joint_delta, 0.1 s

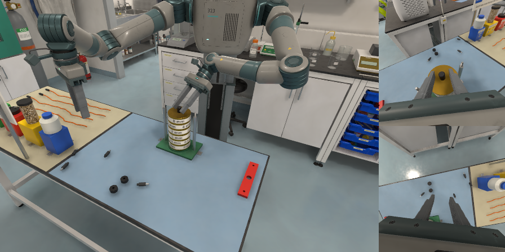R joints 69 36 -38 65 55 -115 -128, 729 -431 330, 0 0 -100, -62 -78 0, 48. L joints 72 9 -107 129 14 -81 -93, 470 -151 223, 57 -51 -65, -67 -75 0, 45. Torso joints 855. Base. Camera 1293 21 712, -81 -12 -57, -16 99 2

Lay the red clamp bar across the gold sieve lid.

L519499522515531487503525 B500500500
